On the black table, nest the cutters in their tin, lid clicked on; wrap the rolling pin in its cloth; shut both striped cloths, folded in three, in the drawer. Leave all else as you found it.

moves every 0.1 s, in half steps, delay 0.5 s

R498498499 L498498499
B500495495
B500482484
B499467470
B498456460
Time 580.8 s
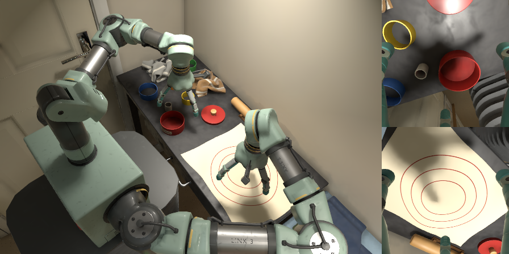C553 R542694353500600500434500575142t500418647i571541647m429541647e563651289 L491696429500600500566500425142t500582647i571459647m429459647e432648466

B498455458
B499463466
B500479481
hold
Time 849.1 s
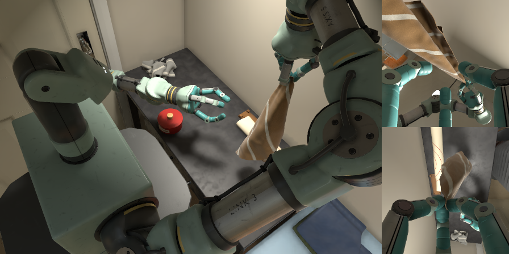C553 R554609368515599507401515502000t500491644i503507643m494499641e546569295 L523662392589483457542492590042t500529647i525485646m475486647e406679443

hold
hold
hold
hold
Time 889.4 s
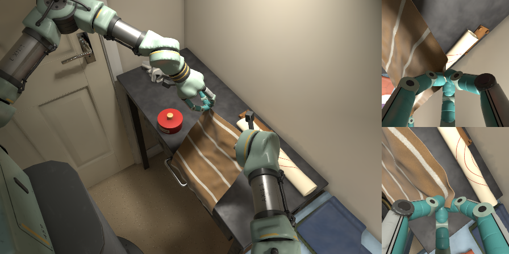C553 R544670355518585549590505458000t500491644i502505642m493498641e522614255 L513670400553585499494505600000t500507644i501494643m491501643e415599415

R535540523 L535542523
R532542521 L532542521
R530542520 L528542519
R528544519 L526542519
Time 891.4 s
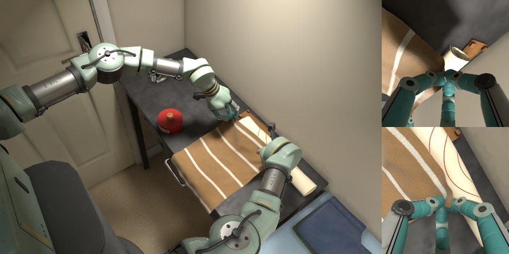C553 R568702371519585549591504458000t500491644i502505642m493498641e516639284 L537702417553585499494505600000t500506644i501494643m491501643e438632404

hold
hold
L495496497
R493496496 L493496496
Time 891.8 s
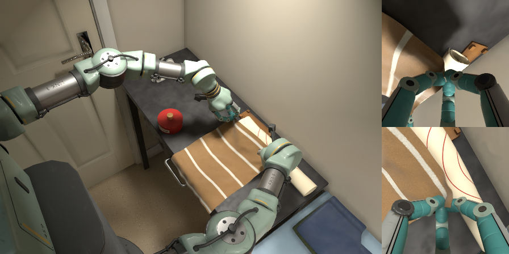C553 R569704372519585549591504458000t500491644i502505642m493498641e515641287 L538704417553585499494505600000t500506644i501494643m491501643e439635402

L491494496
hold
hold
L495496497
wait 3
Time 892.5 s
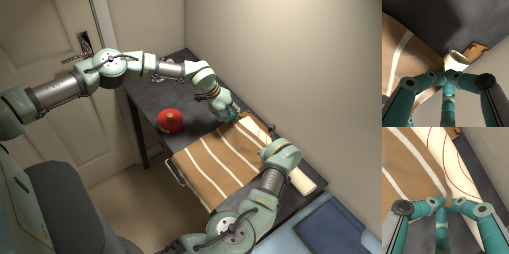C553 R568704372519585549591504458000t500491644i502505642m493498641e515641287 L538704417553585499494505600000t500506644i501494643m491501643e439635402

R493496496
hold
R490494493 L492494494
R487490491 L488492492
R479486488498500499500 L481488490502500501500
R472482484 L474486485503498502500
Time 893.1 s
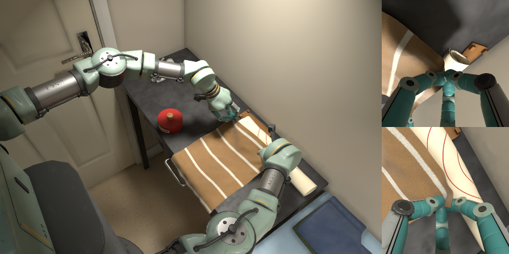C553 R568704372519585549591504458000t500491644i502505642m493498641e515641286 L538704417553585499494505600000t500506644i501494643m491501643e439635403

R466482480496502499500 L466482482
R461482476 L461482479504498505500
R459484475 L461484476
R457486474497500498500 L461486476502500504500
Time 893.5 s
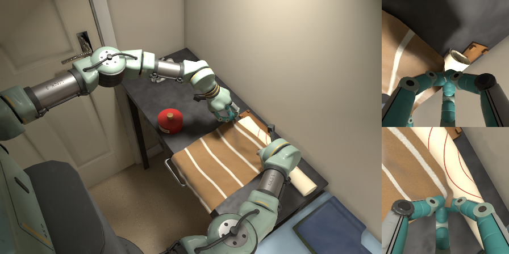C553 R568704372519585549591504458000t500491644i502505642m493498641e516640285 L537704417553585499494505600000t500506644i501494643m491501643e439634403

R458490472 L461488476502500504500
R460490474497500498500 L460490474502500504500
R459494475 L460490474
R459498475497500501500 L460494474503500502500
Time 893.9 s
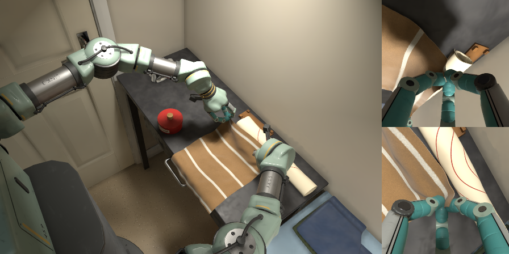C553 R563702369520586548590503457000t500491644i502505642m493498641e518637280 L533702415552586501493503600000t500506644i501494643m491501643e435629407

R457502474497500501500 L461498476503498502500
R460506474496500499500 L462504475502498504500e497478501
R460510474 L462506475502500504500e494480501
R462512475 L463508473502500504500e497486501
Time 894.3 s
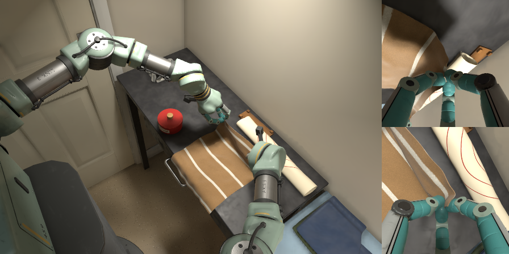C553 R557700365521586546590501457000t500491644i502505642m493498641e520634273 L528700411550587502493501600000t500506644i501494643m491501643e432624410

R463516476498502499500 L462512475502500504500e491498506
R463518476497502498500 L463514476e488512511
R464522479 L465516477503500502500e491518511
R464524479 L467520478503500502500e496516507
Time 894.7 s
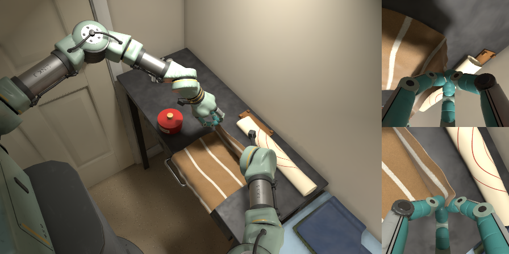C553 R552701362521587545590501457000t500491644i502505642m493498641e522632269 L522701408549587504492500600000t500506644i501494643m491501643e429620411

R466526480498500499500 L468522479503500502500
R468526479497500501500 L468524479502498504500
R470526480497500498500 L470524480
R473526482 L470524480502498504500e497522505
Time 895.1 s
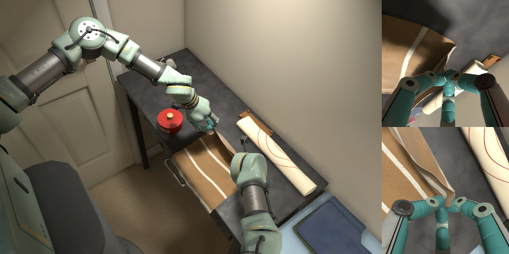C553 R546704358522587544590499456000t500491644i502505642m493498641e522631266 L517703404547588505492499600000t500506644i501494643m491501643e427617412

R474528485 L473524482
R476528486498500499500 L475526483503500502500
R477528487497500501500 L477528485
R480526487 L477526485503500502500
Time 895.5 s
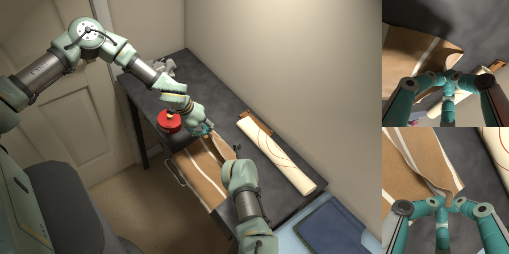C553 R542708355523588543590498456000t500491644i502505642m493498641e523633263 L512706401546589507492497600000t500506644i501494643m491501643e426618414

R483520489498502499500 L478524486
R487514491 L480522487
L483520489501500503500
R493502496498500499500 L488514492
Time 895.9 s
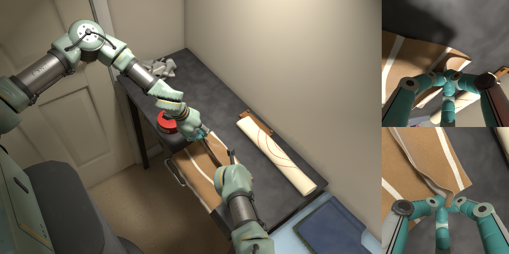C553 R538712353523588542590497456000t500491644i502505642m493498641e523635262 L509711399544589508491496600000t500506644i501494643m491501643e425621415

L492508494
L495502497502500501500
hold
hold
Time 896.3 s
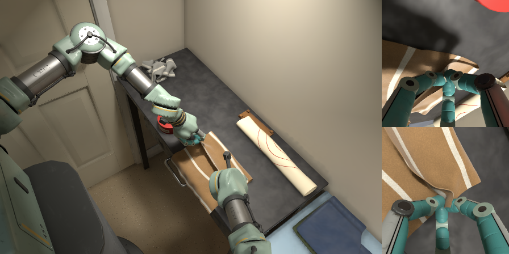C553 R536716352524588541589496455000t500491644i502505642m493498641e522637262 L506715397544590509491494599000t500506644i501494643m491501643e425623415

hold
hold
hold
R500498500
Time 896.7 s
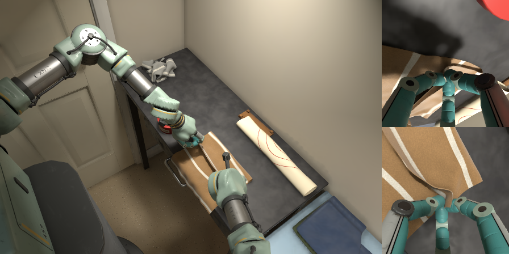C553 R536716351524588540589496455000t500491644i502505642m493498641e522637262 L505716397543590509491494599000t500506644i501494643m491501643e425624415

R502498501 L500498500
hold
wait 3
R500494500 L500494500
R503490502501500498500 L503490502501500498500
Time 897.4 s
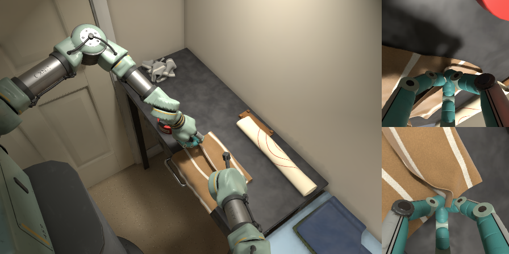C553 R536716351524589540589496455000t500491644i502505642m493498641e522637262 L505716397543590510491494599000t500506644i501494643m491501643e425624415

R509480508 L510482507
R514474512502500497500 L515476510502500497500
R519466515504500498500 L518470512502500497500
R522462517505500496500 L521466516503500495500
R524460518 L522464517
R526460519503500495500 L524464518503500495500
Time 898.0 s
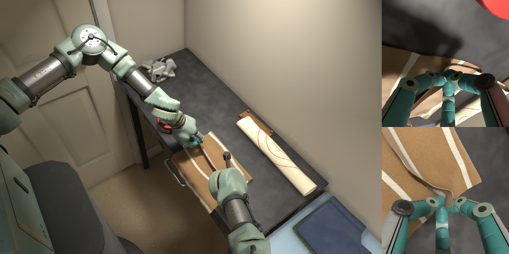C553 R536716352524588540589496455000t500491644i502505642m493498641e522637263 L505716397543590510491494599000t500506644i501494643m491501643e425624415

R527462520503500495500 L527464518
R531464523503502495500 L528464519503498495500
R533464522503502495500 L532466521502498494500
R535466523505502496500 L532466524502498494500
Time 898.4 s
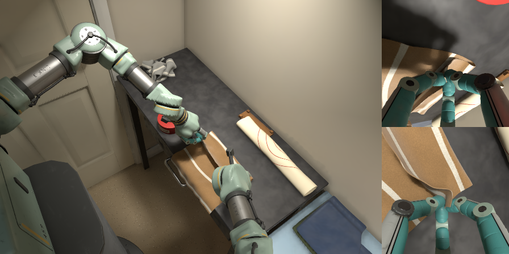C553 R539713353525588541589495455000t500491644i502505642m493498641e522635263 L508713399544589510491493599000t500506644i501494643m491501643e426623414

R535468523505500496500 L532470524503500495500
R537472524503500495500 L532472524503500495500
R537478524503500495500 L535478523503500495500
R538484525503500495500 L535484523503500495500
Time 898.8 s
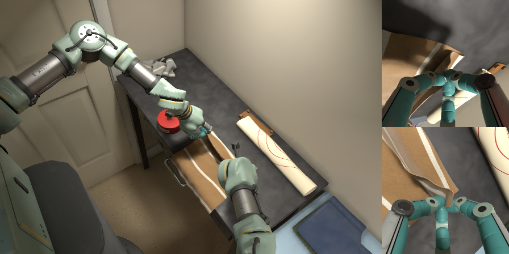C553 R544707357527586543589494455000t500491644i502505642m493498641e522633265 L512708402546588512491492599000t500506644i501494643m491501643e426621414

R540490526505500496500 L537490524503500495500
R539494528505500496500 L536492526
R537496524503500495500 L532492524503500495500
R530496520503500495500 L527494518503500495500
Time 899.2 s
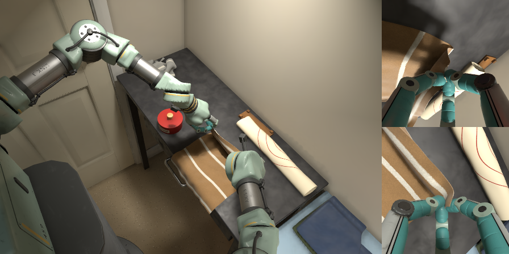C553 R549703360529585544589494455000t500491644i502505642m493498641e522631268 L517704405548587513490491599000t500506644i501494643m491501643e427620413

R518494512503500495500 L515494510503500495500
R507494504505502496500 L503494502503500495500
R495494497506502494500 L493492496503498495500
R487494491 L485492490502498494500e496490502
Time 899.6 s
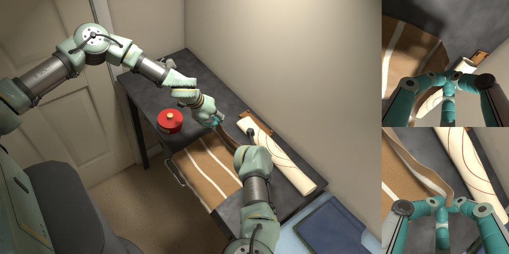C553 R555701365531583546589492455000t500491644i502505642m493498641e521632272 L523702409550586514490490599000t500506644i501494643m491501643e430622411

R482494488503500495500 L480494487502498494500e495490504
R478494486503500495500 L477496485503500495500e491492506
R475498483503500495500e503496485 L473500482e491496506
R473504480503500495500 L472502481503500495500
